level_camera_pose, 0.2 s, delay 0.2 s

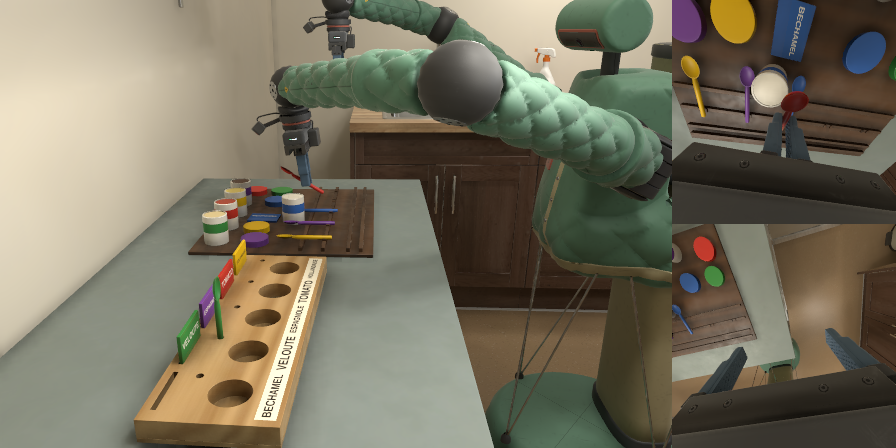R 6 135 1605, 0 100 0, 7 0 100, 110. L -72 328 1222, 13 99 2, 13 -3 99, 7. Base. Camera 429, 0 34 94, 100 1 0
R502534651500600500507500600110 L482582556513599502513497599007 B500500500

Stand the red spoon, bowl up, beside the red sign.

R501534651 L477577531488599505516496599000
